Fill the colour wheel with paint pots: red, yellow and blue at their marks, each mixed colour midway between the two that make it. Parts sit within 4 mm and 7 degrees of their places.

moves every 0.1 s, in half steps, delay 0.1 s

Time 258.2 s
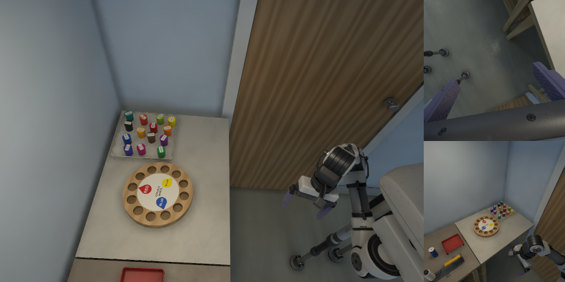C553 R586702333484596478404490524110e650704389

hold
R500498500
R500490500e500490500
R500478500e500478500
R500466500e500466500
R500458500e500460500
R500450500e499452498
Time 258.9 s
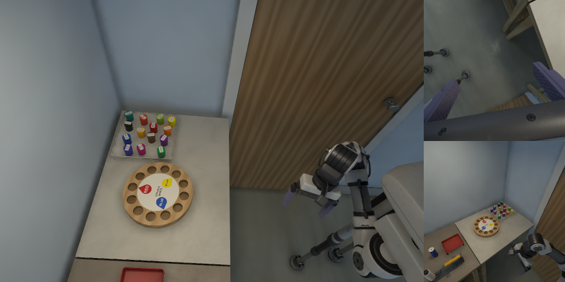C553 R586696334484596478404490524110e649698389

R500448500e499450498
R500450500e499452498
R500454500e500456500
R500456500e500456500
R500456500e500456500
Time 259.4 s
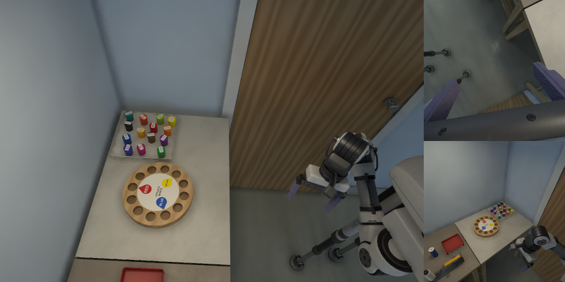C553 R586684334484596478404490524110e649685388

R500458500e500458500
R500460500e501460502
R500458500e501458502
R500456500e500456500
R500458500e500458500
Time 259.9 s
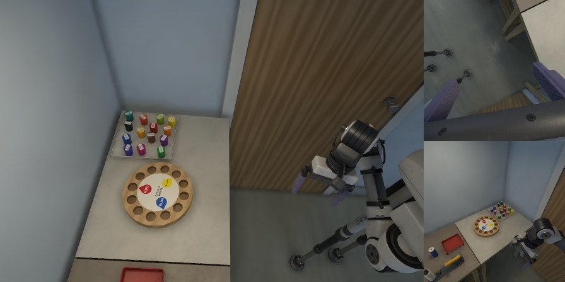C553 R586672334484596478404490524110e649674388

R500458500e500458500
R500456500e500456500
R500456500e500456500
R500458500e500458500
R500460500e501460502
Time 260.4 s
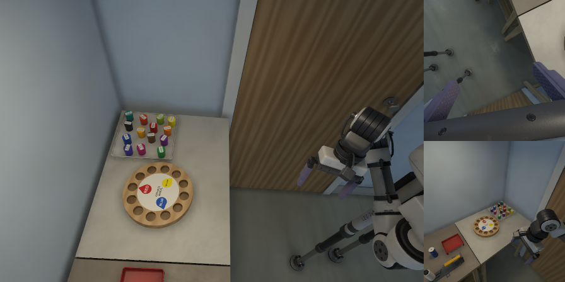C553 R586661333484596478404490524110e649663388

R500458500e501456502
R500454500e500454500
R500454500e500454500
R500460500e501458502
R500470500e504464503
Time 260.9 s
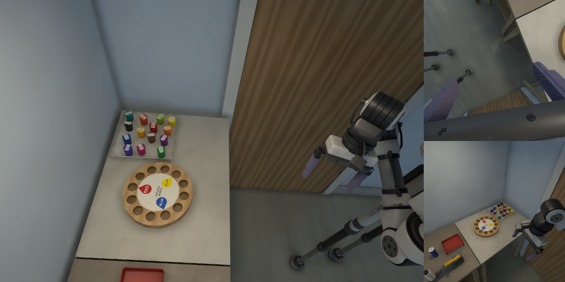C553 R586650333484596478404490524110e649652388

R500482500e504478503
hold
hold
R500498500
hold
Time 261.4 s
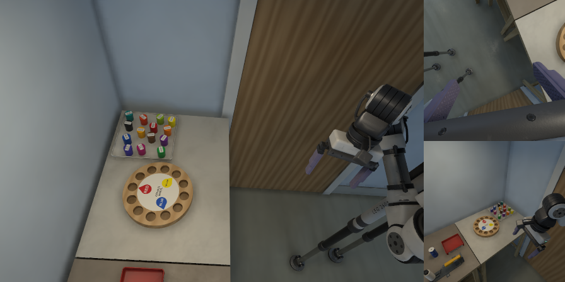C553 R586647333484596478404490524110e650649389

hold
hold
R499498498
R496498497501498502500
R495496494501494506500
R491492491503490510500e481508502
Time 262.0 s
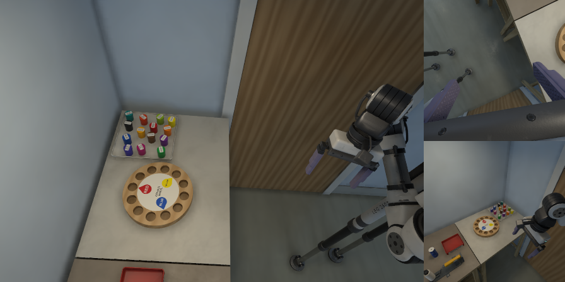C553 R586646333483596478403488523110e649649389

R489490486503488512500e471510500
R484488481502486514500e467512500
R482486477504482518500e464514499
R482480476504480522500e459514498
R480478472503478525500e451518495
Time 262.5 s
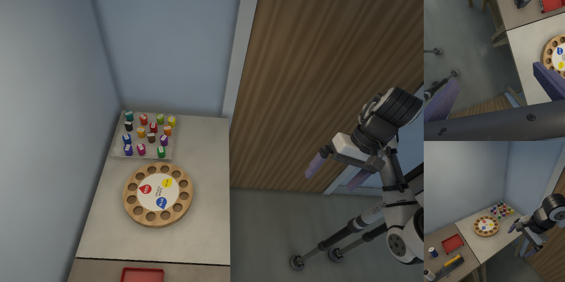C553 R582643328472594478404473508110e640652388

R478474468502476528500e446520493
R476470465503474530500e439520489
R477466462502472532500e433522486
R478462459499472536500e429526481
R477458458498470538500e424530476
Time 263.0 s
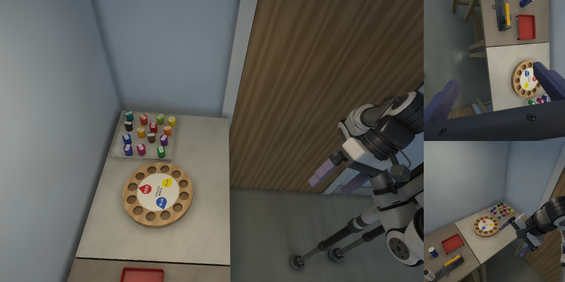C553 R577635319453584471416448486110e625658385

R479454457498470541500e422532471
R480448459496472542500e418532464
R483446459492474544500e417536458
R484444463489474543500e416538449
R486442467488474544500e417538442
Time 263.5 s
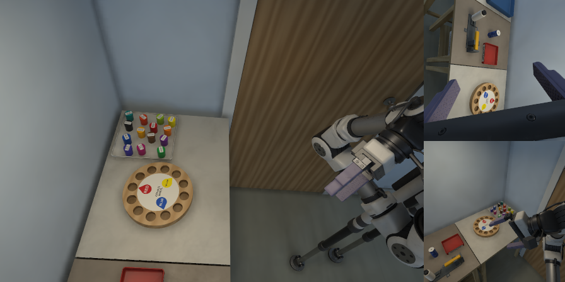C553 R572621308435560453446420472110e604667376

R487442473483478544500e418542435
R485444478481480543500e417546424
R482448486477482540500e423546417
R479452492476486538500e426544407
R476460501474490534500e434548403
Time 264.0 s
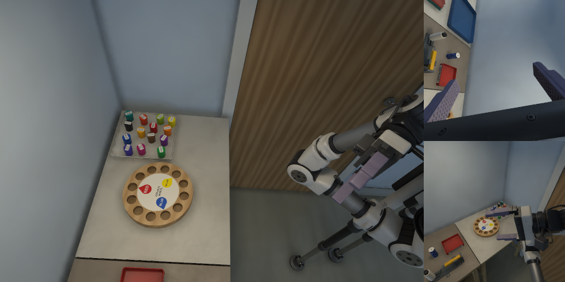C553 R568607303429525434484403482110e583678356

R469468506472492529500e439550396
R461478512470494525500e447554390
R453492514469498519500e456552381
R445506515468502513500e465550377
R438514514469506508500e476548376
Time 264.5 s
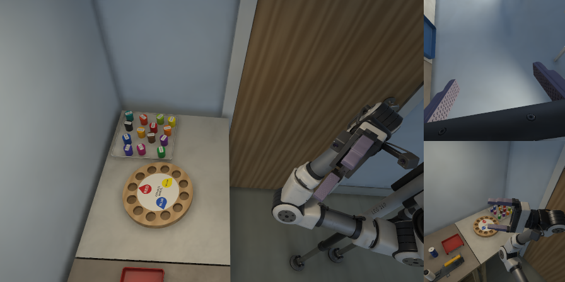C553 R558602306430491429504400508110e571690327

R430528516467508500500e486548378
R421530516466510494500e495532378
R418532515464512486500e501516373
R416536514462516476500e508500374
R413542513458516469500e515488379
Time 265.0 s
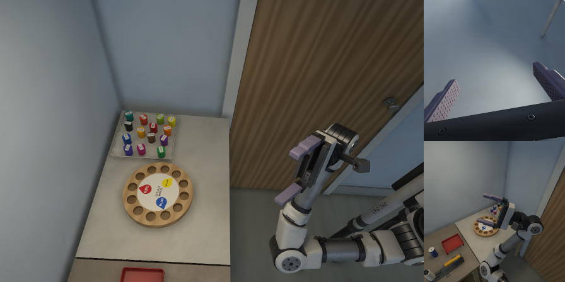C553 R538610310423477441499407538110e570697295

R413550508458516463500e522480383
R417560498460514457500e528472387
R422570484461510452500e533468393
R426582471464508448500e539464401
R432594455466506448500e546468402
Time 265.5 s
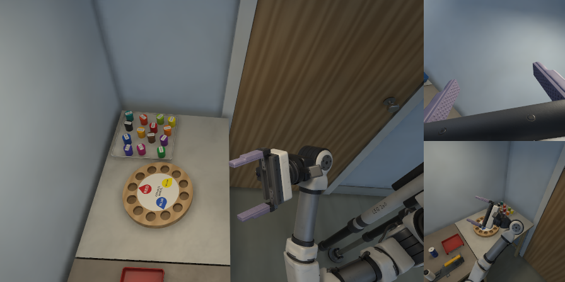C553 R517627309411491456473431568110e577691267

R442606439468506447500e552476409
R448614425472504447500e556486413
R458612418476504450500e560490418
R468612411478506453500e561498429
R476610409481508456500e565506431
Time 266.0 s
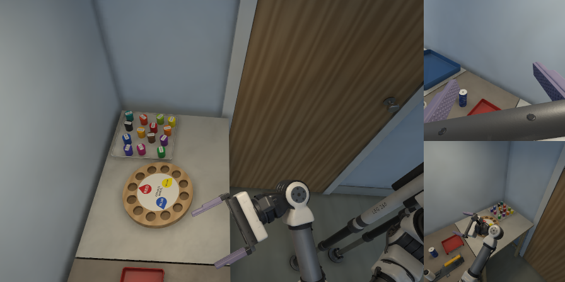C553 R505656290412520457453467582110e592688245

R484604412485508459500e564506438
R491598416489510463500e563512446
R498592421491510467500e558514454
R503586428493510472500e558516459
R508578434495508476500e552512466
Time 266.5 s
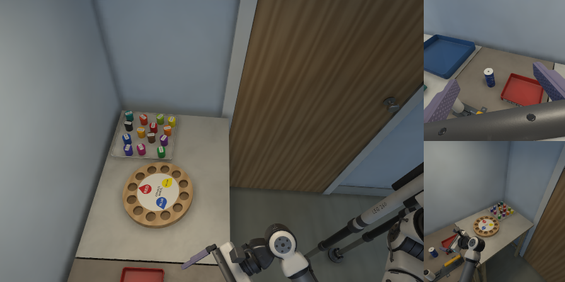C553 R503681269418543461454491588110e607691232

R512568441499508479500e550510469
R511562448499508480500e545512474
R511552455501506484500e539508479
R511544464500504487500e531508485
R510534471500504491500e527506487
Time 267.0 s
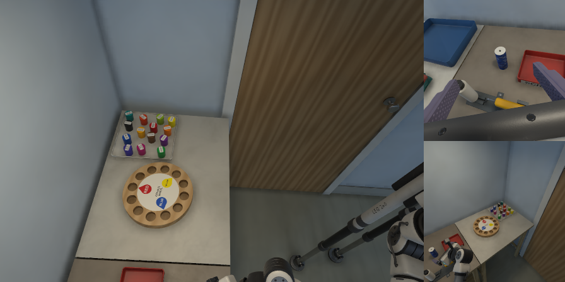C553 R505696256424554465458499591110e618693225

R508528479501504493500e522504490
R506518486
R505508491501500497500
hold
R500500500
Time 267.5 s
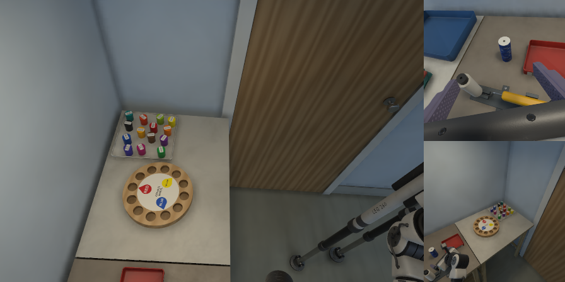C553 R507700253425557467460500591110e622694224

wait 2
B501499499
B505495492
B511489482
B519481469
B526474458
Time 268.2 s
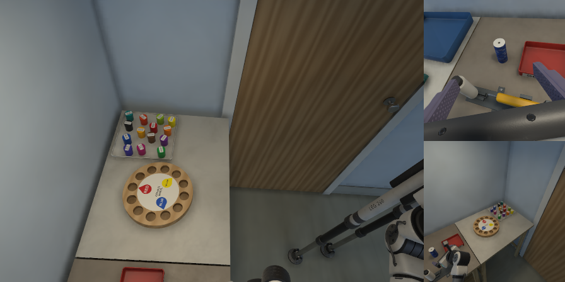C553 R502700262424557470463500593110e612694231

B532467448
B536462441
B539458435
B541455431
B542454429
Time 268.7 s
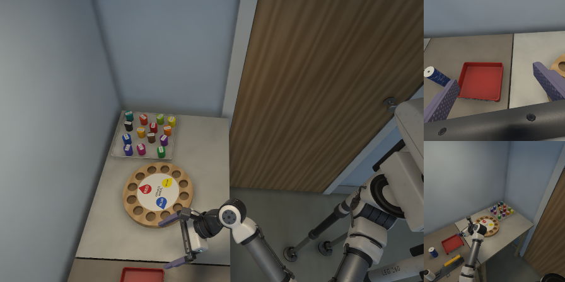C553 R474700321419557485482500598110e574694272

B541455430
B539457433
B537461439
B533465445
B528471454
